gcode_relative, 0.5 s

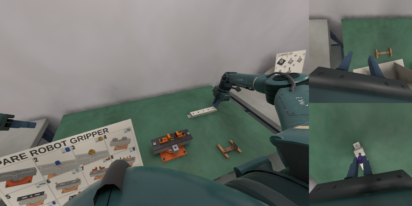R 489 -595 923, 0 -1 -100, -99 17 0, 15. L 467 376 1104, 47 -15 -87, -30 -95 1, 48. Base. Head -17 43. Camera 108 -24 1425, 70 -22 -68, -29 -96 0

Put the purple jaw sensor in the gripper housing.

T1 G91 G1 X-32.3 Y23.4 Z45.2 A-0.4 B-0.4 C16.4 S0.0
